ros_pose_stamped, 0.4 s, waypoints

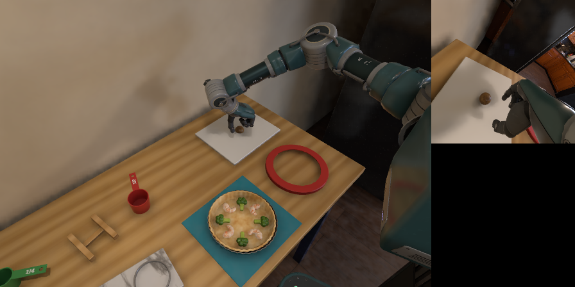R 535 -313 890, -1 0 -100, -57 -82 0, 31, tips 15 15 124, 15 78 126, 7 44 74, -10 40 66, -21 39 60. Base. Camera 262 422 1603, 32 -62 -72, -89 -46 0
pose: {position: {x: 0.5351, y: -0.3133, z: 0.8901}, orientation: {x: -0.954, y: 0.300, z: 0.005, w: 0.000}}
gripper: {position: 0.0307}
thumb: {thumb_x: 0.0146, thumb_y: 0.0151, thumb_z: 0.1241}
index: {index_x: 0.0150, index_y: 0.0778, index_z: 0.1257}
middle: {middle_x: 0.0067, middle_y: 0.0438, middle_z: 0.0742}
ring: {ring_x: -0.0096, ring_y: 0.0401, ring_z: 0.0657}
little: {little_x: -0.0214, little_y: 0.0392, little_z: 0.0597}
base: {forward: 0.0000, left: 0.0000, turn_left: 0.000}

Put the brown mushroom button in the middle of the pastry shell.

pose: {position: {x: 0.5526, y: -0.3513, z: 0.8806}, orientation: {x: -0.965, y: 0.263, z: 0.004, w: -0.003}}
gripper: {position: 0.0305}
thumb: {thumb_x: 0.0146, thumb_y: 0.0148, thumb_z: 0.1241}
middle: {middle_x: 0.0066, middle_y: 0.0439, middle_z: 0.0743}
ring: {ring_x: -0.0097, ring_y: 0.0401, ring_z: 0.0653}
little: {little_x: -0.0213, little_y: 0.0395, little_z: 0.0591}
